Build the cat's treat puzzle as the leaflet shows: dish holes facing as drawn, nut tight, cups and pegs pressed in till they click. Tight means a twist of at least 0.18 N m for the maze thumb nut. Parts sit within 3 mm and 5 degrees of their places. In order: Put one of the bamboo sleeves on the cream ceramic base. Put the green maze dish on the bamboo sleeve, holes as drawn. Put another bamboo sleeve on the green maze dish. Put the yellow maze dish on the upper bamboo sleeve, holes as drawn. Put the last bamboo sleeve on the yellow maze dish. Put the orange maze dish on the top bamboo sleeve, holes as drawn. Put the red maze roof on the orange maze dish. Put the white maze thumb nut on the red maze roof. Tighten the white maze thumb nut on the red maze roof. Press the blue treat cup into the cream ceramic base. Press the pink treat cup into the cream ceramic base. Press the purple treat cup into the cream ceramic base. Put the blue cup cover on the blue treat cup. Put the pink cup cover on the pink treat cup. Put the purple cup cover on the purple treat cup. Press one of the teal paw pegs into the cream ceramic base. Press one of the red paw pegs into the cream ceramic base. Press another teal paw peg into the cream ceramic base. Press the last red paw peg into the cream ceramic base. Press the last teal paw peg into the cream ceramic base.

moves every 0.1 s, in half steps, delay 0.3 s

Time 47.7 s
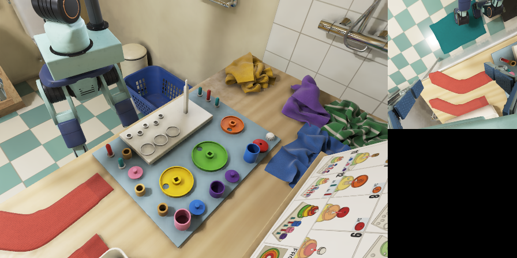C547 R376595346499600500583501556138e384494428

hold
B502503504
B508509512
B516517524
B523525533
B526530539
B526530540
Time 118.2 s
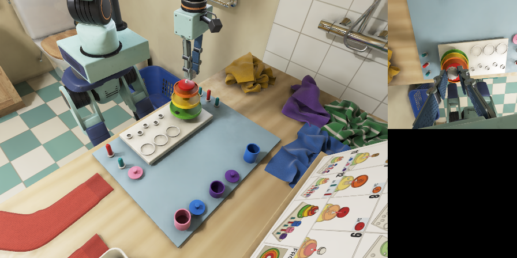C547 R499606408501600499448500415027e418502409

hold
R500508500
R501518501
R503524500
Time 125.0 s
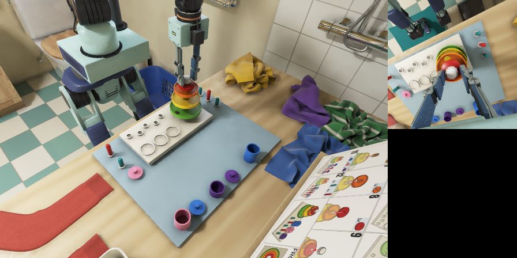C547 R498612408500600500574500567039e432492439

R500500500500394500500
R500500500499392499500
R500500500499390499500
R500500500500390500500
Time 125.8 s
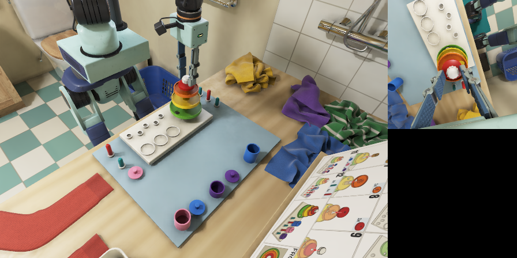C547 R498612408500600500428500569039e431492436

R500500500499390499500
R500500500500392497500
R500500500501394499500
R500500500500392500500
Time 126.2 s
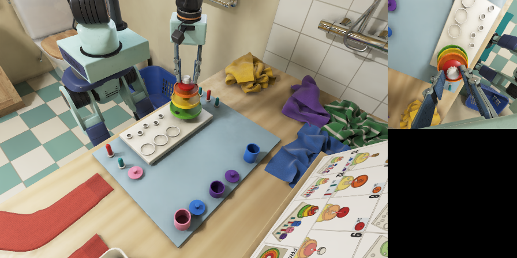C547 R498611408500600500400500495039e429493432

R500500500499398499500
R499500501500436500500
R500500500500476500500
hold
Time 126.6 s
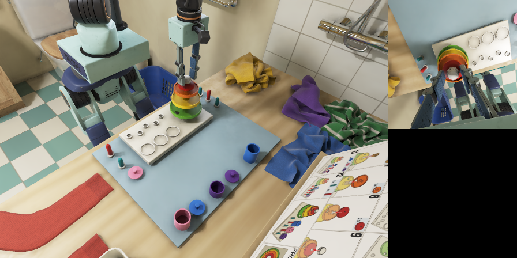C547 R498611408500600500442500419039e427494427

hold
R499500499500502500461
hold
hold
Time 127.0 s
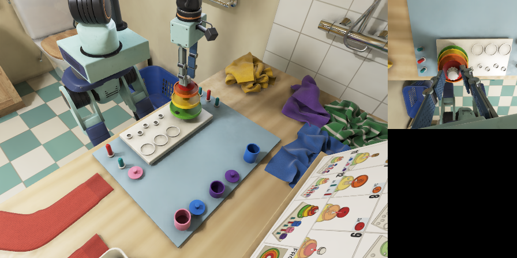C547 R498611408500600500451500413039e426494426

hold
hold
hold
hold
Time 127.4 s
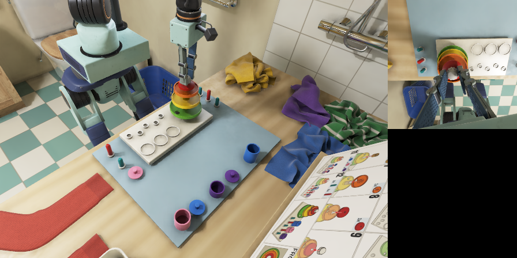C547 R498611408500600500451500413027e426494427

hold
R500500500500544500500
R500500500500590500500
R501500501501606501500
R500500503501610501500
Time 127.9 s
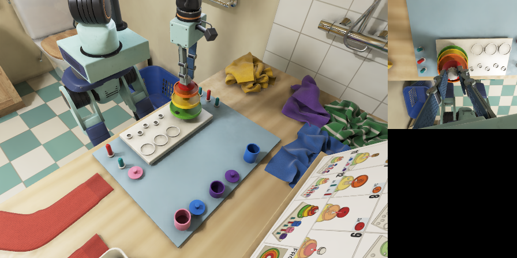C547 R498611408500600500451500413026e426494427

R500500503500608503500
R501500501500610503500
R503500503500606503500
R503500503500608503500
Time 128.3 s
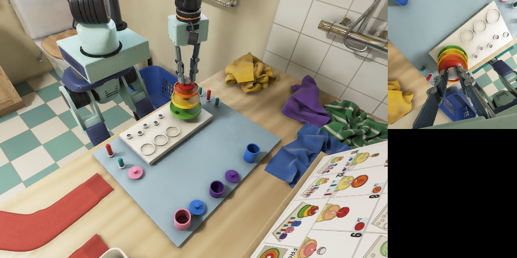C547 R498611408500600500405500468026e429493432

R503500503501608501500
R503500503501610501500
R504500501501606501500
R504500501501606501500
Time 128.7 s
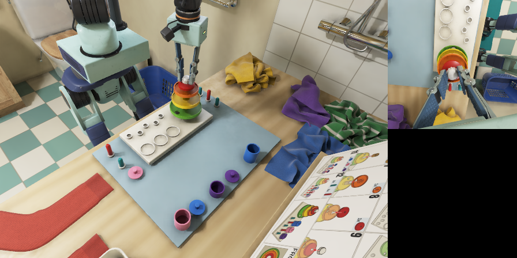C547 R497611408500600500412500547026e430492436

R504502501501608501500
R504502501501610501500
R506502500500608500500
R506502500500608500500
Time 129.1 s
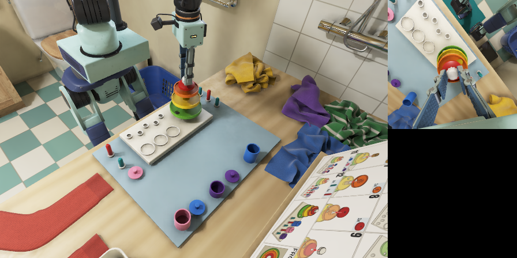C547 R497611408500600499485501599026e432492438

R506502500500606500500
R504502499500606500500
R504502499500606500500
R504502499500610500500
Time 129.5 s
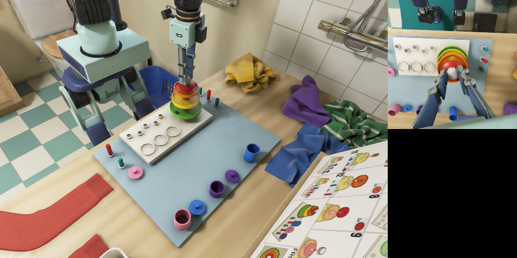C547 R497611408500600500562500579026e433492440

R503502497500608500500e500502497
R503502497499608501500
R501502499500610503500
R501502499500610503500
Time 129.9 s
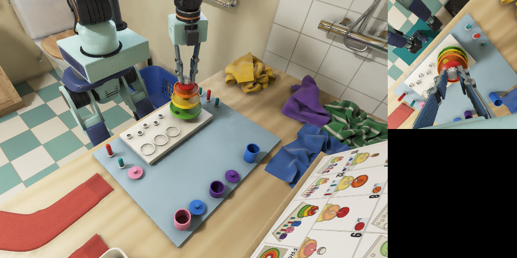C547 R497611409500600500598500520026e433491441

R501502499501608501500
R499502499501608501500
R499502499501608501500
R500502500501608501500
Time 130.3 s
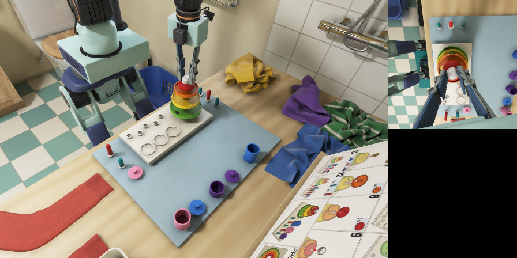C547 R498611409500600500582499442026e433492441

R499502501501608501500
R499502501501600501500
R499502501501562501500
R499502501501524501500
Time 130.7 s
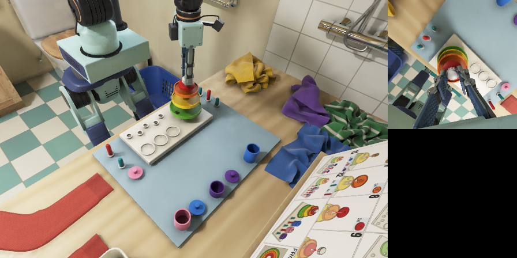C547 R498611408501600499514499401026e434491442

hold
hold
R499502501501500501513
hold
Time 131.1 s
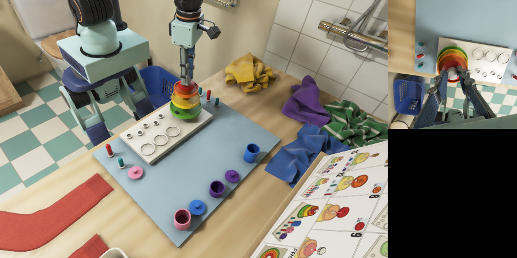C547 R498612408501600499466499406026e434491443

hold
hold
hold
hold
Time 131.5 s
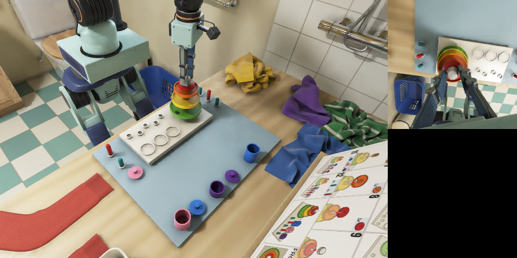C547 R498612408500600500466500406037e434492442

R500500500500492500500
R500500500500454500500
R500500500500414500500
R500500500501396499500
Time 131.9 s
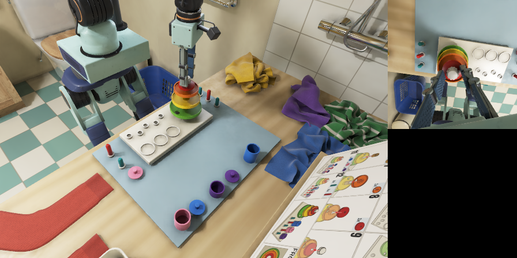C547 R498612408500600500467500406039e434492442

R500500500501390499500
R500500500500392500500
R500500500500392500500
R500500500501390499500
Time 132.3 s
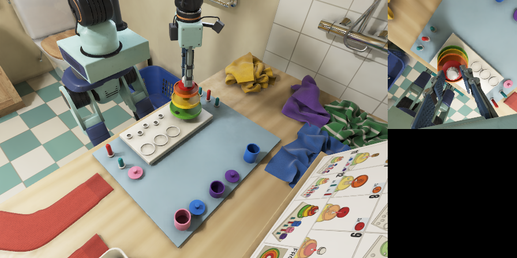C547 R498612408500600500528500404039e434492442

R500500500501390499500
R500500500499394499500
R500500500499392499500e494500492
R500500500500390500500
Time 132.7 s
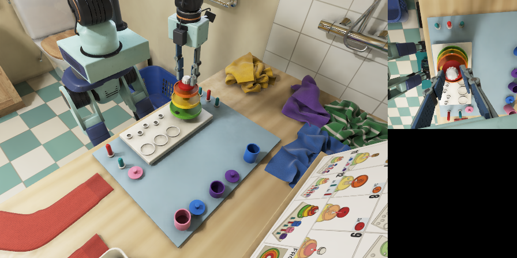C547 R498612408500600500590500455039e434492441

R500500497500392500500
R501500501501392499500
R500500500501392499500
R500500500500392500500
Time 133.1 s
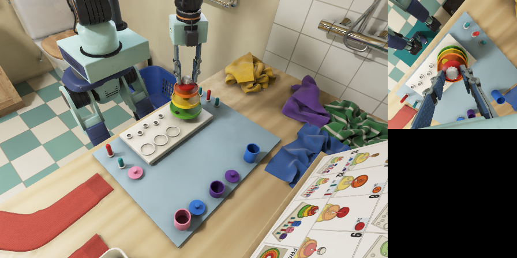C547 R498612408500600500594500534039e433492439

R500500500500392500500
R500500500500394500500
R500500500499390499500
R500500500500392497500
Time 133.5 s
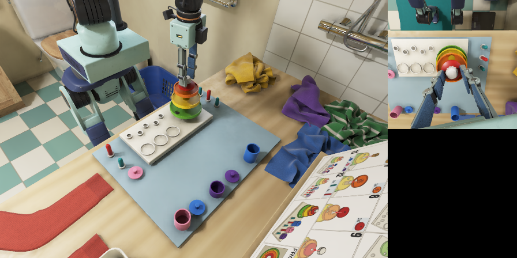C547 R498612408500600500540500592039e432492438

R500500500501392499500
R500500500500392500500
R500500500500390500500e493502485
R500500500500392500500
